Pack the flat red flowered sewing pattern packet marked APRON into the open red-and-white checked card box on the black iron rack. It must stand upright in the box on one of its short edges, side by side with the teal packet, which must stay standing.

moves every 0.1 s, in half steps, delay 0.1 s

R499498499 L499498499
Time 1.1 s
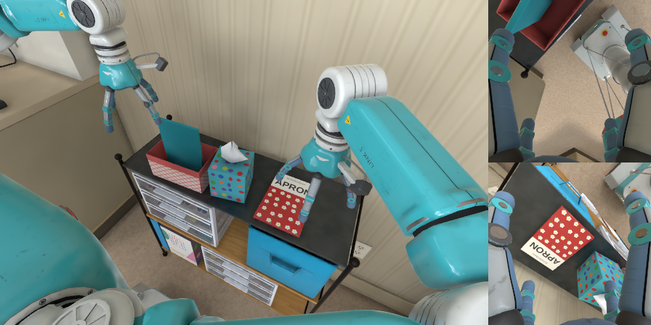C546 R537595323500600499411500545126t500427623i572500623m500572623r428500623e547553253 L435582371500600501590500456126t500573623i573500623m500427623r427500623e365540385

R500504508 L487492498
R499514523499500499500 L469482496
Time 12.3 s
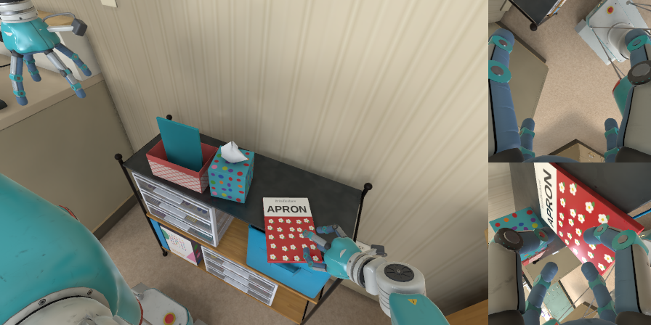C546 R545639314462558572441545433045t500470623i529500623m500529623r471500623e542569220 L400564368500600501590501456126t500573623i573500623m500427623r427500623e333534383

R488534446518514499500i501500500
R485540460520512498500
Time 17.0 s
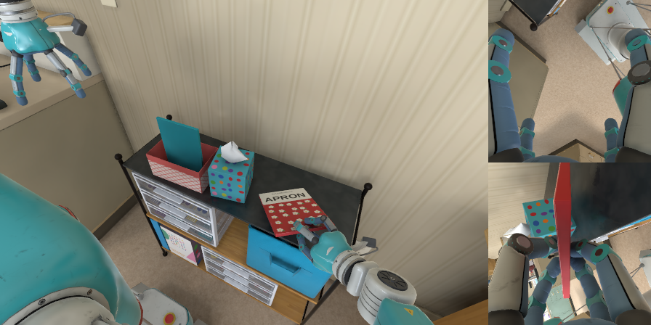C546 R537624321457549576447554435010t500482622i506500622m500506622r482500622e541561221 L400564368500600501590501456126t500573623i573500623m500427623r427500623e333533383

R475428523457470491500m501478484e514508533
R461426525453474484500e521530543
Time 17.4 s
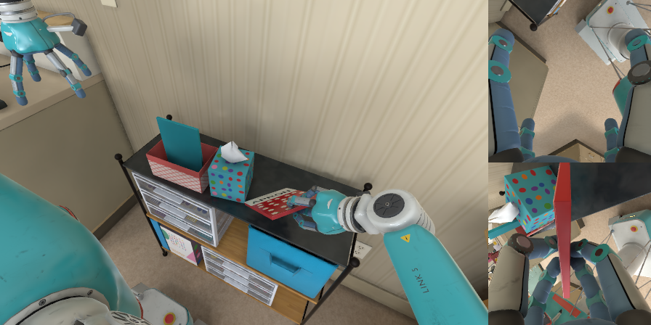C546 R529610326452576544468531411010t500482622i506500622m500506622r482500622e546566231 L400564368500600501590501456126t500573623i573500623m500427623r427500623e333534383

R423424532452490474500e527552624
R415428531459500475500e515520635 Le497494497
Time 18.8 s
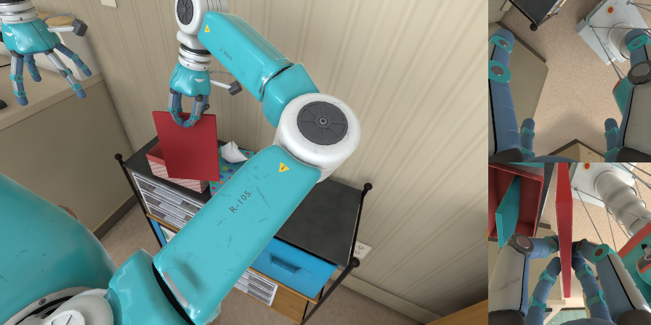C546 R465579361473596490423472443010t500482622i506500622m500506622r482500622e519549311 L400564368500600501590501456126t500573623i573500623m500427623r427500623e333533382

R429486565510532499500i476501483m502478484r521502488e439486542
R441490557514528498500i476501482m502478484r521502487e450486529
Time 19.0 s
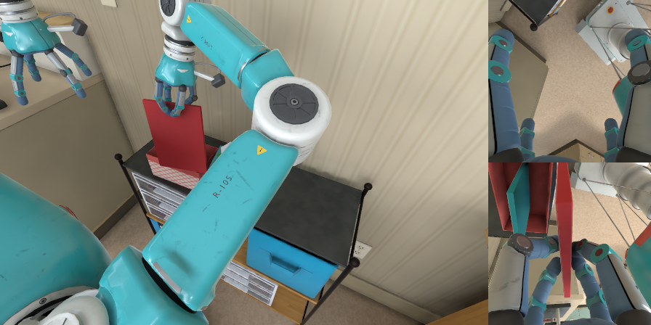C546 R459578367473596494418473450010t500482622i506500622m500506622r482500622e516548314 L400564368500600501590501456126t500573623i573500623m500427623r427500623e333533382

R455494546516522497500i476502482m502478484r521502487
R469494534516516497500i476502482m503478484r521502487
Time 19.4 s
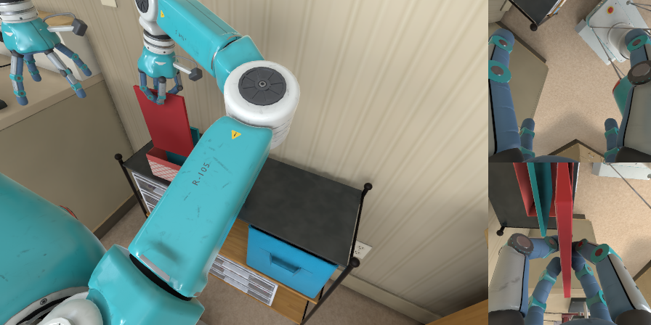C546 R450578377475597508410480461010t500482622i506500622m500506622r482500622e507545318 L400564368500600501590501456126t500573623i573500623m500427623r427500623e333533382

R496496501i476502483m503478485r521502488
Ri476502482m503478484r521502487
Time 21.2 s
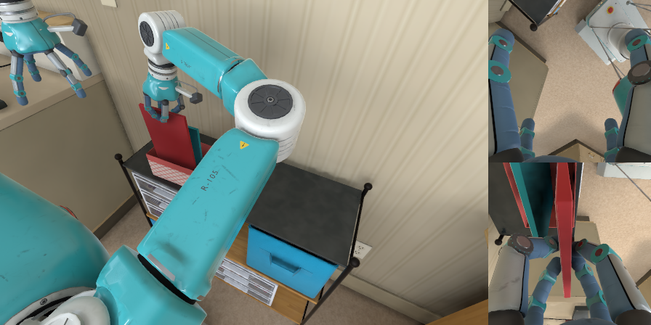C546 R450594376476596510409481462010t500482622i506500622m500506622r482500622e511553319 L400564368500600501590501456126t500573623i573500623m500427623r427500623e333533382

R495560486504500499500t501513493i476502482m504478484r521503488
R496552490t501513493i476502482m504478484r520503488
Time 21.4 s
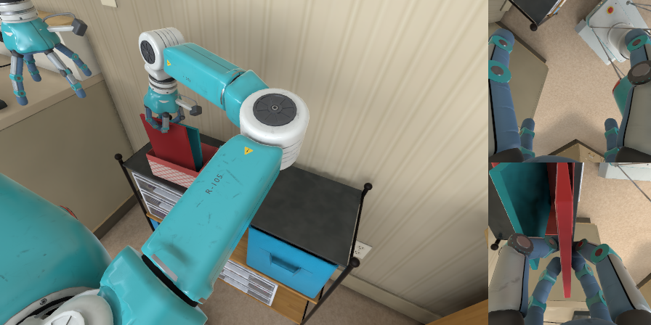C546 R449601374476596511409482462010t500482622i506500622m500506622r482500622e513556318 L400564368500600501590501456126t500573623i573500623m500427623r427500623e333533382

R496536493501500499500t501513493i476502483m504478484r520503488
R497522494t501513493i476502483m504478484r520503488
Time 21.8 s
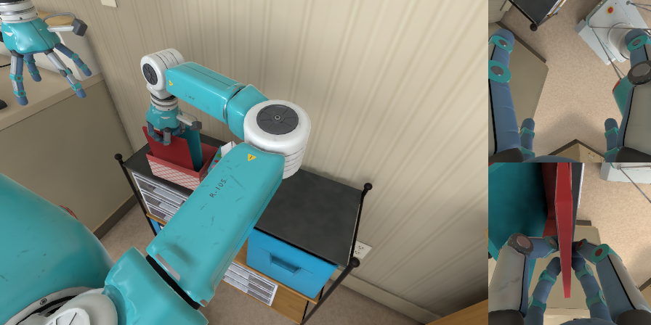C546 R449608373477596512409483462010t500482622i506500622m500506622r482500622e513559318 L400564368500600501590501456126t500573623i573500623m500427623r427500623e333533382

Rt501513493i476503482m504478484r520503488
R499500499t501513493i476503482m504478484r520503488
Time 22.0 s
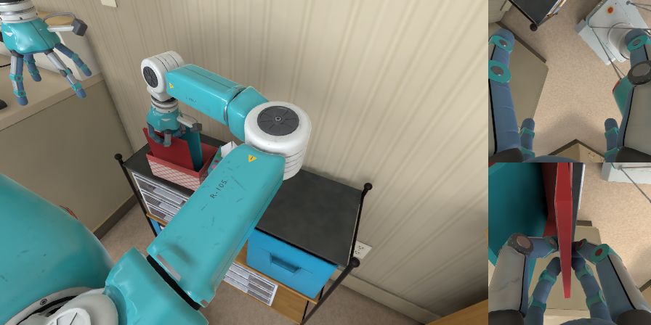C546 R449608373477596512409483462010t500482622i506500622m500506622r482500622e514559318 L400564368500600501590501456126t500573623i573500623m500427623r427500623e333533382

Rt501513493i476503482m504478484r520503488
Rt501513493i476503482m504478484r520503488
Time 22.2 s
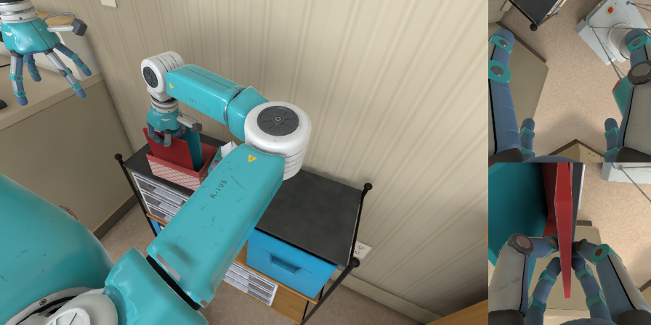C546 R449608373477596512409483462010t500482622i506500622m500506622r482500622e514559318 L400564368500600501590501456126t500573623i573500623m500427623r427500623e333533382

Rt500507497i487501492m502488493r511502495
Rt500500501i499500500m500499500r501500500
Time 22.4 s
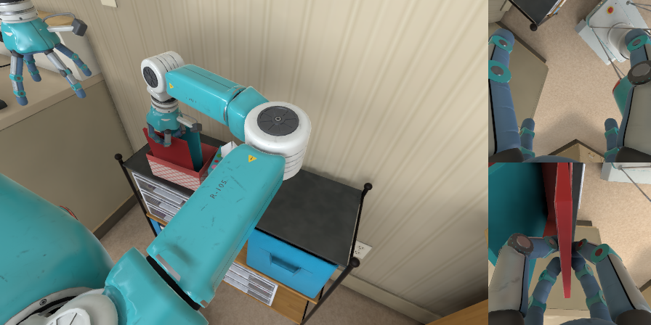C546 R449608373477596512409483462011t500482622i506500622m500506622r482500622e514559318 L400564368500600501590501456126t500573623i573500623m500427623r427500623e333533382

Rt500498500i501500500m500501500r498500500
Rt500498500i502500500m500502500r497500500
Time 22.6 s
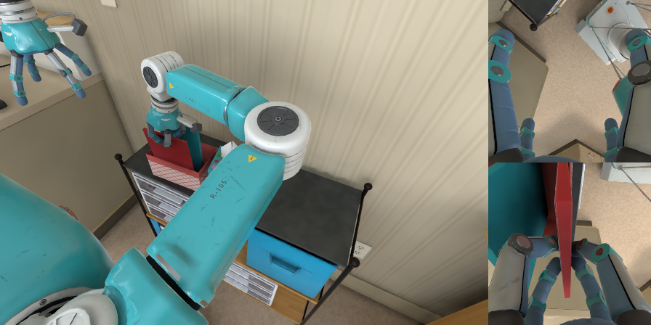C546 R449608373477596512409483462013t500481623i508500623m500508623r481500622e514559318 L400564368500600501590501456126t500573623i573500623m500427623r427500623e333533382

Rt500497499i503500499m500503499r496500499
Rt500492500i512500499m500512499r492500500
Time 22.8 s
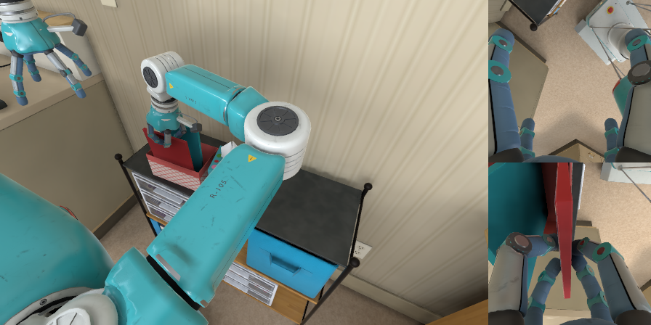C546 R449608373477597512409483462016t500479622i509500623m500509622r479500622e514559318 L400564368500600501590501456126t500573623i573500623m500427623r427500623e333533382

Rt500490501i520500500m500519500r491500501
Rt500493501i516500500m500516501r494500501
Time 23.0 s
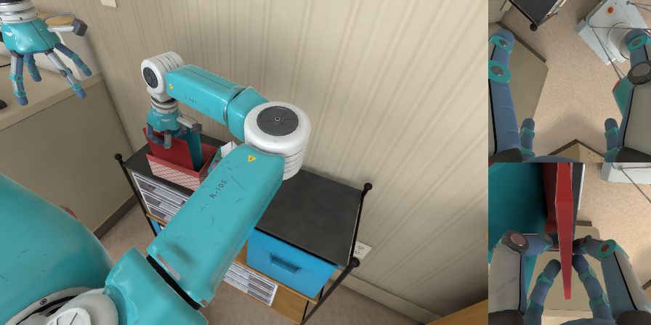C546 R449609373477597512409483462030t500474622i517500622m500517622r474500622e514559318 L400564368500600501590501456126t500573623i573500623m500427623r427500623e333533382

Rt500499501i509500501m500509501r499500501
Rt500503500r502500500
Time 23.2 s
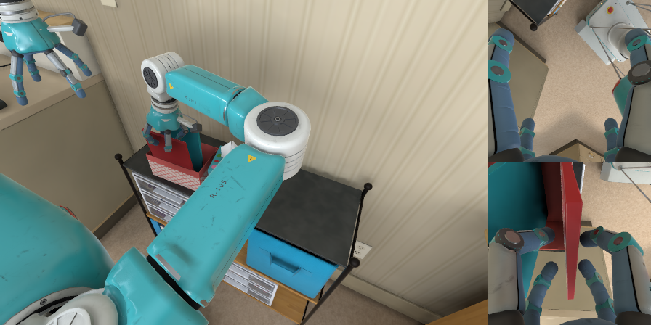C546 R449609373477597512409483462041t500471623i525500623m500525623r472500623e514559318 L400564368500600501590501456126t500573623i573500623m500427623r427500623e333533382

hold
Rr502500500
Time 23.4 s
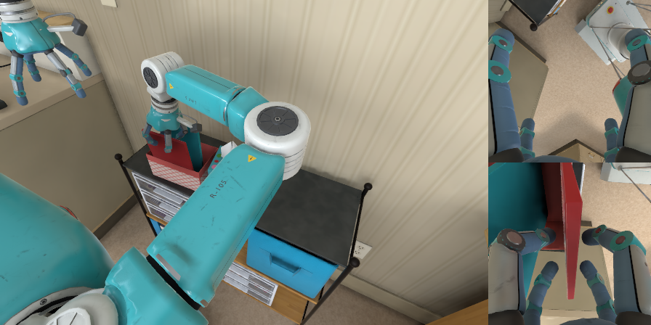C546 R449608373477597512409483462039t500473623i526500623m500525623r473500623e514559318 L400564368500600501590501456126t500573623i573500623m500427623r427500623e333533382

R500490497
R502478496
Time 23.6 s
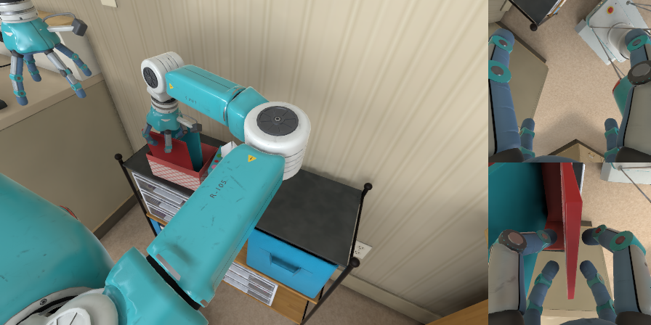C546 R449608373477597512409483462038t500474623i526500623m500525623r474500623e514559318 L400564368500600501590501456126t500573623i573500623m500427623r427500623e333533382

R505464493
R503456492
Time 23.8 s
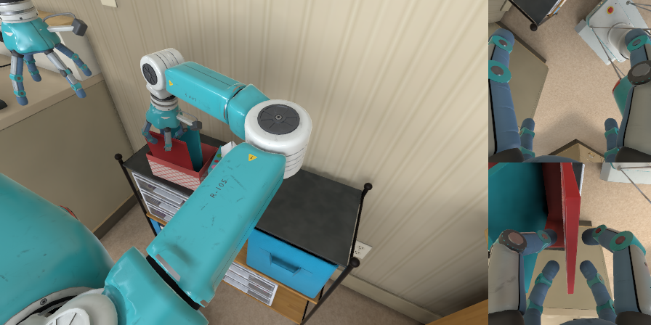C546 R449605373477597512409483462038t500474623i526500623m500525623r474500623e514557318 L400564368500600501590501456126t500573623i573500623m500427623r427500623e333533382

R502446485
R501432477
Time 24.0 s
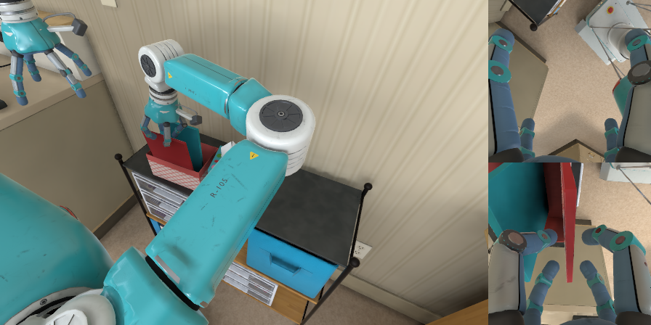C546 R450599371477597512409483462038t500474623i526500623m500525623r475500623e514554317 L400564368500600501590501456126t500573623i573500623m500427623r427500623e333533382

R498424474
R497424473
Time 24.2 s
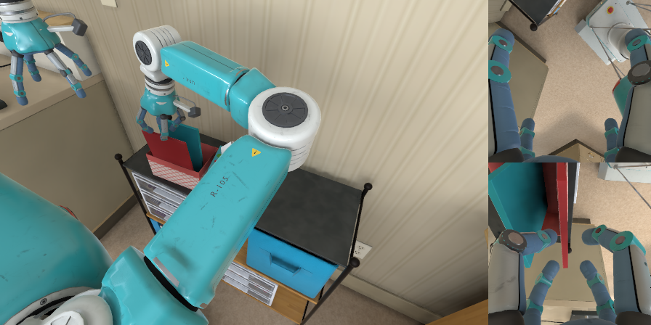C546 R450591369477597512409483462038t500474623i526500623m500525623r475500623e515550315 L400564368500600501590501456126t500573623i573500623m500427623r427500623e333533382

R498438477
R499454482
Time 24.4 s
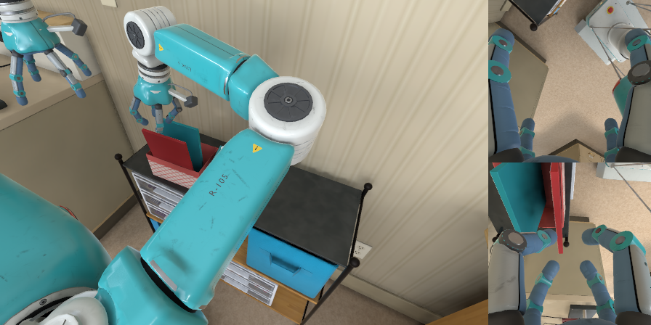C546 R450586367477597512409483462038t500474623i526500623m500525623r475500623e515548314 L400564368500600501590501456126t500573623i573500623m500427623r427500623e333533382

R498472489
R497488494
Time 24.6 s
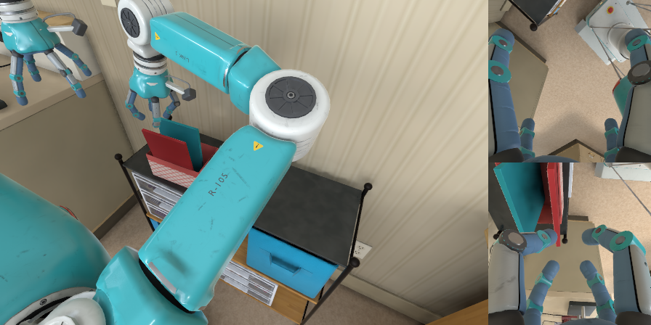C546 R449581365477597512409483462038t500474623i526500623m500525623r475500623e515545313 L400564368500600501590501456126t500573623i573500623m500427623r427500623e333533382

hold
hold
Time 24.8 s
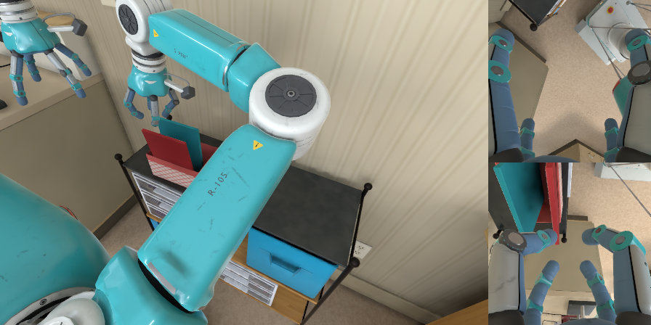C546 R449581365477597512409483462038t500474623i526500623m500525623r475500623e515545313 L400564368500600501590501456126t500573623i573500623m500427623r427500623e333533382

hold
hold
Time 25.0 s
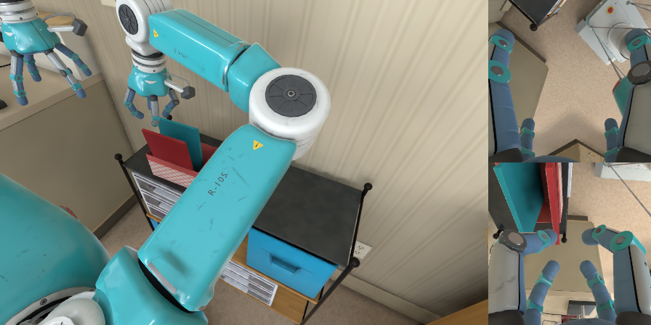C546 R449581365477597512409483462038t500474623i526500623m500525623r475500623e515545313 L400564368500600501590501456126t500573623i573500623m500427623r427500623e333533382

hold
hold
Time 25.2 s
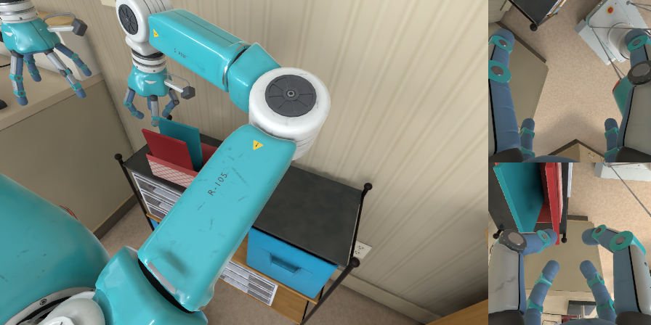C546 R449581365477597512409483462038t500474623i526500623m500525623r475500623e515545313 L400564368500600501590501456126t500573623i573500623m500427623r427500623e333533382

hold
hold
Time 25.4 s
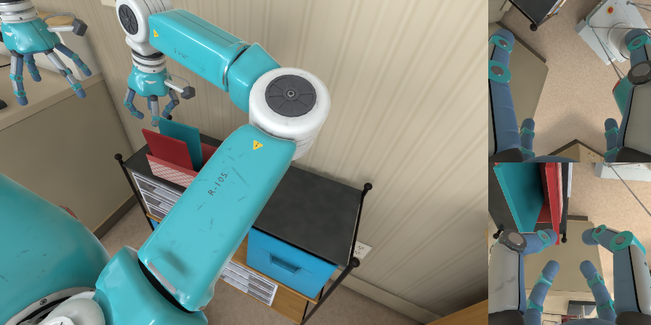C546 R449581365477597512409483462038t500474623i526500623m500525623r475500623e515545313 L400564368500600501590501456126t500573623i573500623m500427623r427500623e333533382

hold
R500496497
done
